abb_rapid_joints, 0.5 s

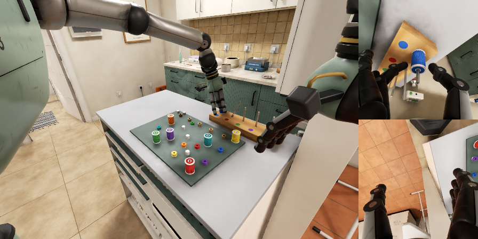R joints 121 40 -119 123 -71 16 80, 446 -190 244, 0 0 -100, 0 100 0, 126, tips 0 -75 145, 23 74 147, 0 74 147, -23 74 147. L joints 85 37 -109 53 -50 18 -22, 719 327 78, 25 -25 -93, 71 70 0, 40, tips 0 29 145, 23 -88 140, 0 -28 146, -23 -86 141. Torso joints 865. Base. Camera 211 -253 422, 36 79 -49, 90 -44 -5
T_ROB_R: MoveAbsJ [121.5,40.0,-118.9,123.4,-70.7,15.5,80.0], vmax, fine, tool0;
T_ROB_R: g_MoveTo 126.1;
T_ROB_R: Set_thumb [0.0,-75.3,145.1];
T_ROB_R: Set_index [23.0,73.6,146.7];
T_ROB_R: Set_middle [0.0,73.6,146.7];
T_ROB_R: Set_ring [-23.0,73.6,146.7];
T_ROB_L: MoveAbsJ [84.6,37.1,-108.6,53.3,-50.0,17.8,-22.0], vmax, fine, tool0;
T_ROB_L: g_MoveTo 39.9;
T_ROB_L: Set_thumb [0.0,29.5,144.7];
T_ROB_L: Set_index [23.0,-87.6,139.9];
T_ROB_L: Set_middle [0.0,-28.1,146.3];
T_ROB_L: Set_ring [-23.0,-86.2,140.9];
Set_torso [864.7];
Set_base [0.0,0.0,0.0];

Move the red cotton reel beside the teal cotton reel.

T_ROB_R: MoveAbsJ [121.6,40.0,-118.8,123.5,-70.7,15.6,80.1], vmax, fine, tool0;
T_ROB_L: MoveAbsJ [93.2,43.0,-109.5,67.4,-54.6,16.1,-18.8], vmax, fine, tool0;
T_ROB_L: g_MoveTo 41.7;
T_ROB_L: Set_thumb [0.0,30.8,144.6];
T_ROB_L: Set_index [23.0,-101.7,129.6];
T_ROB_L: Set_middle [0.0,-29.1,146.2];
T_ROB_L: Set_ring [-23.0,-101.9,129.4];
Set_base [0.1,-0.1,0.0];
